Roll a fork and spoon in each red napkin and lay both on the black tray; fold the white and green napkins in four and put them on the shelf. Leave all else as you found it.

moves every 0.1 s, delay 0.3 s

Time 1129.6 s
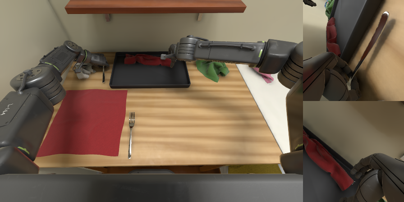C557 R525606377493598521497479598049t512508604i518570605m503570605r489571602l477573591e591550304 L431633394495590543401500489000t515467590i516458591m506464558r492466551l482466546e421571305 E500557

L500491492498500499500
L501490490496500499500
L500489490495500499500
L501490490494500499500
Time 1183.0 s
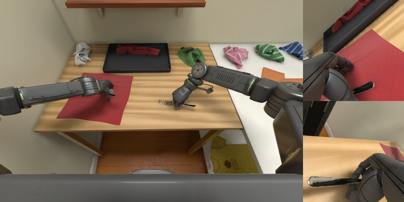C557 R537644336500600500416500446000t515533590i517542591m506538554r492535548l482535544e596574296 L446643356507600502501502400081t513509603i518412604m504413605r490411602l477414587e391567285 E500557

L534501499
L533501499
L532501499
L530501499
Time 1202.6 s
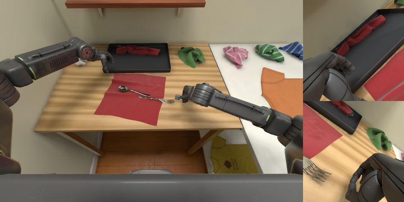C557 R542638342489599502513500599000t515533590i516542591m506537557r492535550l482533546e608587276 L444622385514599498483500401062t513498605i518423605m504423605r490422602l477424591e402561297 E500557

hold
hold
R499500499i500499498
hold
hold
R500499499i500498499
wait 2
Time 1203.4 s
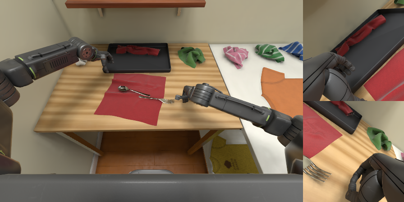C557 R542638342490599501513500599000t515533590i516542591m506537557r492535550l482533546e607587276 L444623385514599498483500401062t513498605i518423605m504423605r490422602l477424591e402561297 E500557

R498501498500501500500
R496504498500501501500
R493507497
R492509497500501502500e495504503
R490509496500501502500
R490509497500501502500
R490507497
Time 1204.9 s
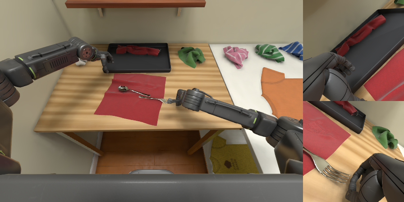C557 R533643341486599502515500599000t515533590i516542591m506537557r492535550l482533546e601592279 L444622385514599498483500401062t513498605i518423605m504423605r490422602l477424591e402561297 E500557

R491499501
R492499501
R493499501
R494499501
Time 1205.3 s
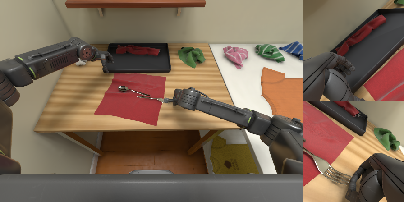C557 R530643341486599502515500599000t515533590i516542591m506537557r492535550l482533546e599593280 L444622385514599498483500401062t513498605i518423605m504423605r490422602l477424591e402561297 E500557

R495499501
Rt500501499
hold
hold
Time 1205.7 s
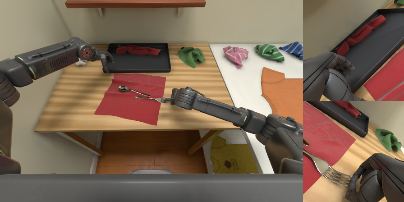C557 R527643342487599502515500599000t515533590i516542591m506537557r492535550l482533546e597594281 L444622385514599498483500401062t513498605i518423605m504423605r490422602l477424591e402561297 E500557

hold
hold
R502501498
R504502498
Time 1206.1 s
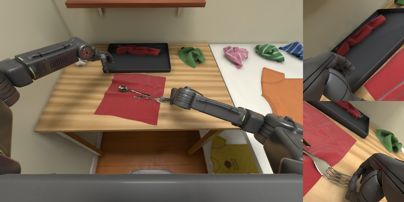C557 R527643342486599502515500599000t514532589i516542591m506537557r492535550l482533546e596595282 L444622385514599498483500401062t513498605i518423605m504423605r490422602l477424591e402561297 E500557

R505504498
R505504498500499501500
R504505498t500502500
R502505498
R500505499
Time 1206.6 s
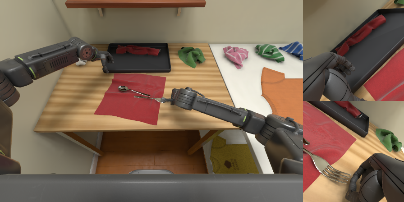C557 R528644342486599502515500599000t514532589i516542591m506537557r492535550l482533546e597595281 L444622385514599498483500401062t513498605i518423605m504423605r490422602l477424591e402561297 E500557

R498504499
R497502500
R497500500
R496499500
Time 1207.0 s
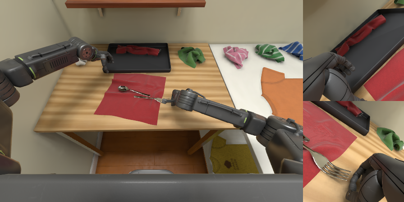C557 R528646342486599502514500599000t514533590i516542591m506537557r492535550l482533546e598595280 L444622385514599498483500401062t513498605i518423605m504423605r490422602l477424591e402561297 E500557

R495499500
R494499500
R493499500
R492499500
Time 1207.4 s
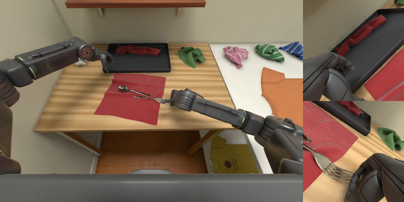C557 R527646342486599502514500599000t514533590i516542591m506537557r492535550l482533546e597595280 L444622385514599498483500401062t513498605i518423605m504423605r490422602l477424591e402561297 E500557

R492499501
R491499501e492500507
R492499501t501503499i501497499
R492499501
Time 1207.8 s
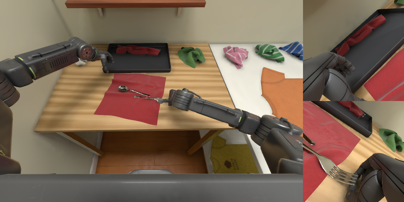C557 R524646343486599502514500599000t514533590i516542591m506537557r492535550l482533546e595596281 L444622385514599498483500401062t513498605i518423605m504423605r490422602l477424591e402561297 E500557

R492499501
R492498501i500498499
R491498501
R491498501
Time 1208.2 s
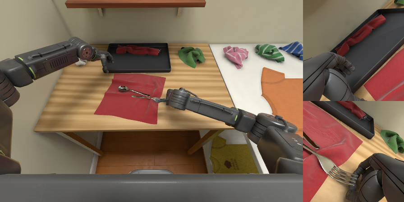C557 R521646343486599502514500599000t514533590i517542591m506537557r492535550l482533546e592597284 L444622385514599498483500401062t513498605i518423605m504423605r490422602l477424591e402561297 E500557

R491498500
R493498500
R494498500
R496498500
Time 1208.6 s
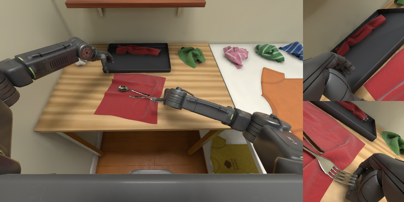C557 R518646344486599502514500599000t514533590i517542591m506537557r492535550l482533546e589597285 L444622385514599498483500401062t513498605i518423605m504423605r490422602l477424591e402561297 E500557

hold
hold
hold
hold
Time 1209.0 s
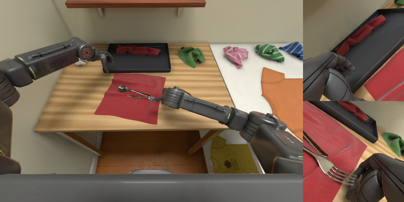C557 R516645344486599502514500599000t514533590i517542591m506537557r492535550l482533546e588598286 L444622385514599498483500401062t513498605i518423605m504423605r490422602l477424591e402561297 E500557

R500499499
R498498500500500499500
R496497500
R495497500
R494497500
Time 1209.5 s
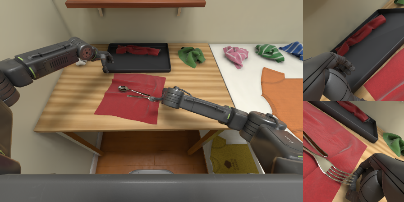C557 R516645344486599502514500599000t514533590i517542591m506537557r492535550l482533546e588598286 L444622385514599498483500401062t513498605i518423605m504423605r490422602l477424591e402561297 E500557

R493497501
R493498501
R493498501500500501500
R492498501
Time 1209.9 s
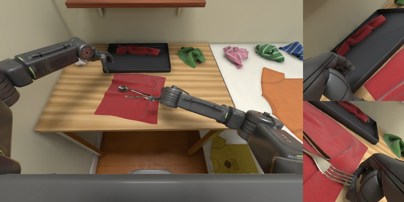C557 R514644345487599502514500599000t514533590i517542591m506537557r492535550l482533546e586598287 L444622385514599498483500401062t513498605i518423605m504423605r490422602l477424591e402561297 E500557

R491498501500499502500
R491499502500499502500
R491499502501499503500
R491499502501499503500
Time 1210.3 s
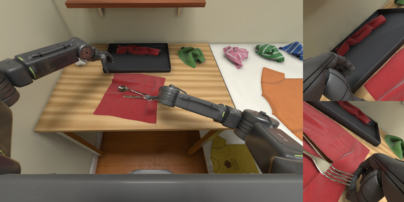C557 R511644345486599502514500599000t514533590i517542591m506537557r492535550l482533546e583598288 L444622385514599498483500401062t513498605i518423605m504423605r490422602l477424591e402561297 E500557

R491499501501498503500i500497498
R491499501
R492499501500499502500i501496498e495498504
R493499501500499502500t501504499m500500499r500500499l500501500
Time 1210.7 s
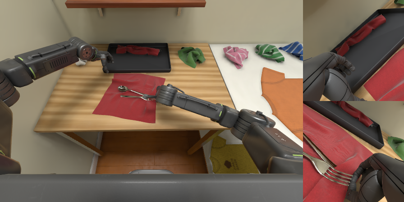C557 R507644346482598502513500599000t514533590i516542591m506537557r492535550l482533546e581599288 L444622385514599498483500401062t513498605i518423605m504423605r490422602l477424591e402561297 E500557

R494499501t501504498i501495497l500501499
R494500500m500501498r500500498
R495501500t501503499i500497498
R496502500t500502499m499500500r499500500l501500500
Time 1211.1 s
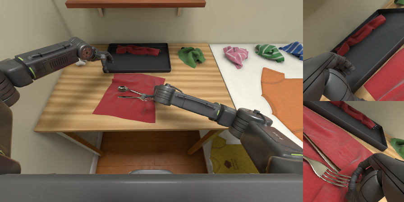C557 R505644347480598502511500599000t515533590i517541591m506537556r492535550l482534545e580599289 L444623385514599498483500401062t513498605i518423605m504423605r490422602l477424591e402561297 E500557

R497503500m500499501r500500501l501500501
R497503500m500499502r500500502
R498502499
R499501499
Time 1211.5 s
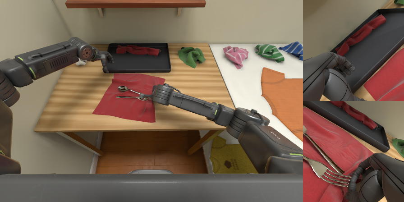C557 R503645348480598502511500599000t514533590i517541591m505537555r492535549l482534545e578599290 L444623385514599498483500401062t513498605i518423605m504423605r490422602l477424591e402561297 E500557

hold
hold
hold
hold
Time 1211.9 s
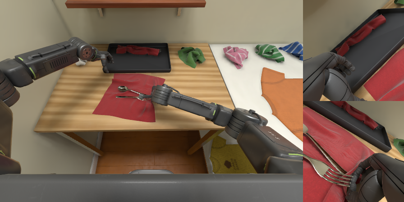C557 R502645348480598502511500599000t514533590i517541591m506536557r492535551l482534546e577599290 L444623385514599498483500401062t513498605i518423605m504423605r490422602l477424591e402561297 E500557

hold
R503500498t501504499i500496498l500499501
R507500497t502507497i501493496l500499500
R511500496501500501500t502511494i502490493m500501499r500500499l500500499
R513499495t502512493i502489492m500500498r500500498
R514499496t502513493m500500497l500501498
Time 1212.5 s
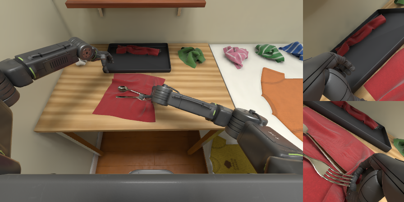C557 R503646347480598502511500599000t514533590i516541591m506536557r492535551l482534546e578600289 L444623385514599498483500401062t513498605i518423605m504423605r490422602l477424591e402561297 E500557

R515499496t502513492i503488491r500500498
R517496498500499499500t503514491i503487490m500501498r500501498l500501498
R518492500500498498500t503516489i503486488
R520487502500496497500t503518488i504484487
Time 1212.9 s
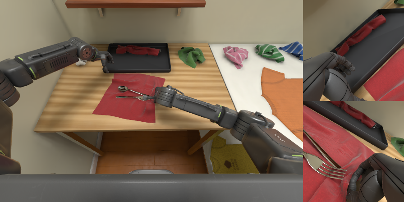C557 R507645346479598503511500599000t514533591i517541591m506537555r492535549l482534544e581600288 L444623385514599498483500401062t513498605i518423605m504423605r490422602l477424591e402561297 E500557

R520482503499495496500t504519487i504485487e517484504
R520479503499495496500e517481506
R519478504500495496500t504518487
R517479504500496496500t503517489i503486489m500500499r499501499
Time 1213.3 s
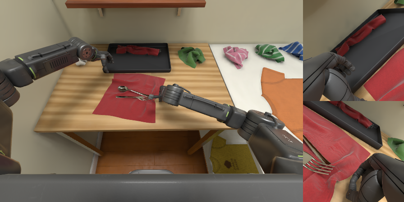C557 R514642347482598502507500600000t514534590i516541591m506538553r492536547l482535543e588596287 L444623385514599498483500401062t513498605i518423605m504423605r490422602l477424591e402561297 E500557

R515479504500496497500t502512492i502490492m500500498r499501498l500501498
R514479504500497497500t501507495i501495495
R512479504500498498500t501502498i501499498m500501498r500501498
R511482504500498498500t500501499i500500499m500500501r500500501l500499501
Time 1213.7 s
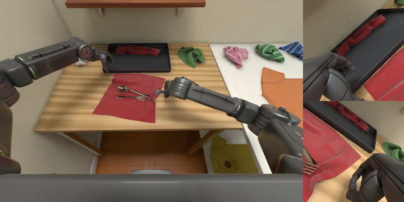C557 R519635348486599501503499600000t514534591i516541591m506538553r492536547l482535543e592591288 L444622385514599498483500401062t513498605i518423605m504423605r490422602l477424591e402561297 E500557

R509485504t500500499i499500500m500499503r500499503l501499503
Rm500499504r500498504l501498504
Rm500499504
Rr500499502
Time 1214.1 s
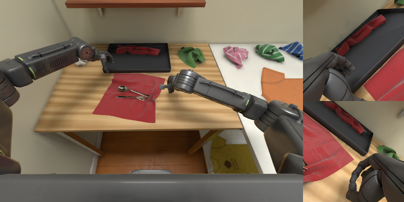C557 R524628350489599500499500600000t514533590i517542591m506538552r491536547l481535542e596587289 L444622385514599498483500401062t513498605i518423605m504423605r490422602l477424591e402561297 E500557

Rm500500502l500500501
Rr500500501
hold
Rt501498504i499504505m500499504r500500501
Rt500490511i498519514m499501520r500495509l502497504
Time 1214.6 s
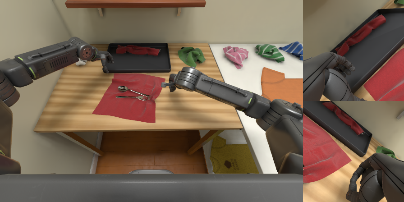C557 R525627350489599500499500600000t514533589i516543591m506537557r492535550l482534545e596586289 L444622385514599498483500401062t513498605i518423605m504423605r490422602l477424591e402561297 E500557

Rt495470515i497535515m498517539r499502534l502497522
Rt499464510i502539507m498543542r496536551l499515541
Rt500471504m499550528r495556541l493546539
Rt501482499i504513497m500537510r498551518l493555519
Rr502528500l495538500
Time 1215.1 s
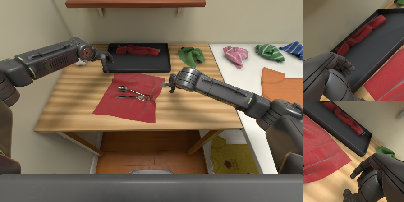C557 R525627350489599500499500600043t511508605i514576607m504551595r491536585l483530568e596586289 L444622385514599498483500401062t513498605i518423605m504423605r490422602l477424591e402561297 E500557

Rt500496499m500507500r502511498l500515495
Rm500503500l500507497
Rl501503499
R500499499t500501500i500499500m500499499r500499500l500502499 L500499498
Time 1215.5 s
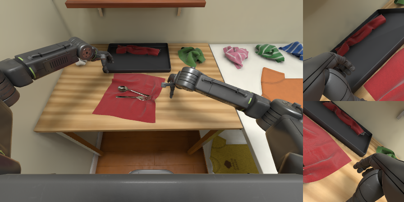C557 R525627350489599500499500600080t513491604i518588605m504587605r489587603l476582589e596586289 L444622385514599498483500401062t513498605i518423605m504423605r490422602l477424591e402561297 E500557

R497500498 L500501493
R494501498501501500500i500498501m500498500r500498500l500499501 L499503486500500501500
R489502497501503500500t500502501i500498501m500498501r500498500 L499505479500500502500
R486503497501504499500t500504501i500496501m500497500 L498506473501500502500e485497488
R483504497502504499500t500508502m500499500r500496500l500498501e485502509 L498507469501500502500e483497485
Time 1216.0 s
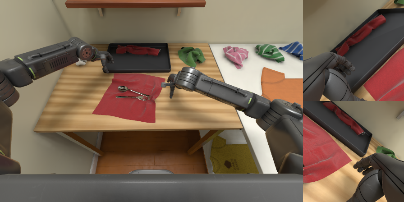C557 R524627350489599500499500600080t513491604i518588604m504588605r489589602l477587586e596586289 L444623384514599498483500401062t513498605i518423605m504423605r490422602l477424591e401561296 E500557

R483505497502504499500t500516502i500493501m500497500r500495500l500497502e486496512 L497508467501500502500e482498483
R482505497502503500500t500502500i500497500m500496500r500497500l500499501e487492514 L497510465501500503500
R482506497502503500500t500505501i500497501m500497500r500497500l500497501e486492514 L498511465
R483506497t500495499i500501499r500499500l500499501e486494512 L499511465501500502500
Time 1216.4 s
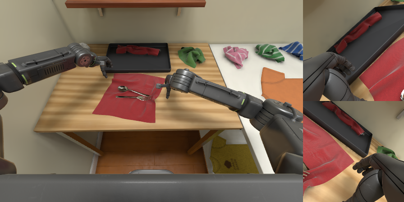C557 R519629350490599502503498600076t513496605i518584606m504586605r489585602l477585588e591587292 L443625375511599499484501401062t513498605i518423605m504423605r490422602l477424591e394560290 E500557

R484506497501502500500t500503500i500499500m500499500r500498500l500499501e486495511 L499511467501500502500
R486508497t500517500i500491501m500494500e487496510 L500513468501501502500
R486510497t500497499i500500499m500498500l500501499e487499508 L501514470501501502500
R487511498t500493499i500502499l500499500 L501516470501500502500
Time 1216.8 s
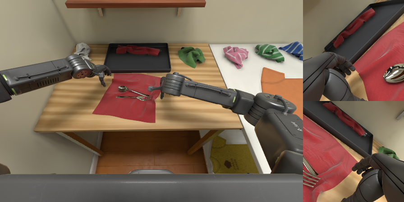C557 R514631349490599505507496600067t513501606i518580606m504583605r490582602l477582589e588586295 L442629365509600500484501401062t513498605i518423605m504423605r490422602l477424591e390561285 E500557

R488512498l500501500 L501517471501500502500
R490513498 L501517475501500502500
R493512498 L500515481
R496511498 L500513488500500501500
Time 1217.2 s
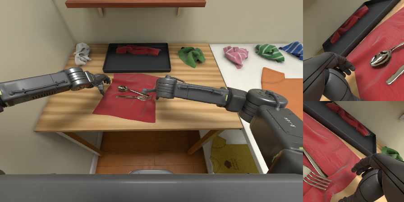C557 R508635349490599505508496600066t513501605i518579605m504580605r490581602l477580590e582585298 L442634353506600502483503401062t513498605i518423605m504423605r490422602l477424591e385564278 E500557

R498510499 L500510494
R500509499 L501508497
R500508499 L501506499
R500506499 L501505499
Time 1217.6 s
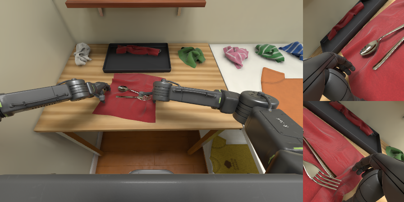C557 R505639349490599505508496600069t513498605i518580605m504580605r490581602l477582589e580588298 L442640347504600503483503401062t513498605i518423605m504423605r490422602l477424591e385566276 E500557

R500505499 L500504499
R501503499
hold
hold
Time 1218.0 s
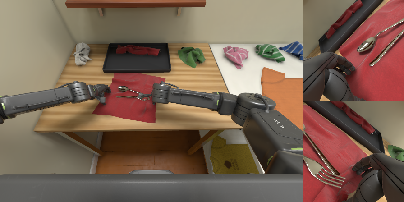C557 R505642348490599505508496600069t513498605i518580605m504580605r490581602l477582589e579589298 L442642347504600502483503401062t513498605i518423605m504423605r490422602l477424591e385567276 E500557

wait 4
R502499499
hold
hold
hold
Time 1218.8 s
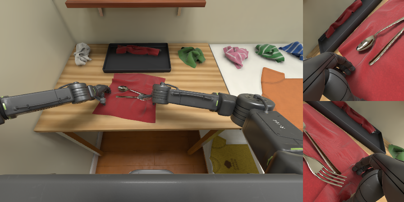C557 R505643348490599505508496600069t513498605i518580605m504580605r490581602l477582589e579589297 L441643347504600502483503401062t513498605i518423605m504423605r490422602l477424591e385567276 E500557

R500500499 L501500499
R500502499 L502502499
R499504499 L502504499
R500504499 L502504499
R500505499
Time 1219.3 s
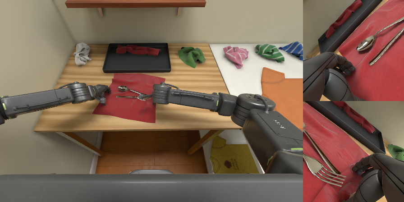C557 R505643349490599505508496600069t513498605i518580605m504580605r490581602l477582589e579589297 L441643347504600502483503401062t513498605i518423605m504423605r490422602l477424591e385567276 E500557

R500504499 Lt501500500
R500503499 L500502499
Lt502500500
hold
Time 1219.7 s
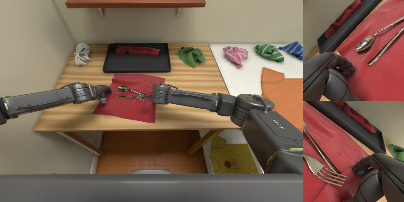C557 R505643349490599505508496600069t512498605i518580605m504580605r490581602l477582589e579590298 L442643347504600502483503401063t511498605i518423605m504423605r490422602l477424591e385568277 E500557

R501502499 Lt503500500
hold
hold
R502502499
R505502498t502500499
